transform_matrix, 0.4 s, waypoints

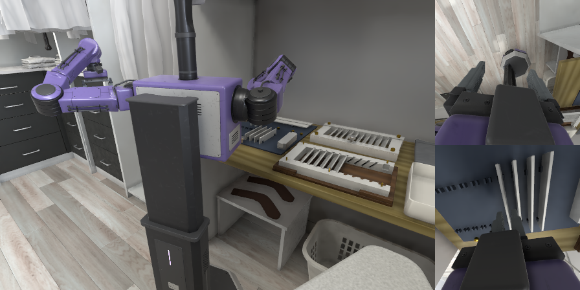R 614 -88 82, 0 0 -100, -28 -96 0, 19. L 147 537 289, 0 0 -100, 77 -64 0, 94. Base. Camera -672 -415 528, 84 37 -40, 39 -92 -2
right matrix: 0.959 -0.285 -0.002 0.614 -0.285 -0.959 -0.001 -0.088 -0.002 0.002 -1.000 0.082; gripper: 0.019
left matrix: 0.636 0.772 -0.003 0.147 0.772 -0.636 -0.002 0.537 -0.003 -0.001 -1.000 0.289; gripper: 0.094
base: 0.000 0.000 0.000

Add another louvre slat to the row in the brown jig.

right matrix: 0.958 -0.286 0.001 0.616 -0.286 -0.958 0.000 -0.085 0.001 0.000 -1.000 0.044
left matrix: 0.636 0.771 -0.003 0.147 0.771 -0.636 -0.002 0.536 -0.003 -0.001 -1.000 0.290
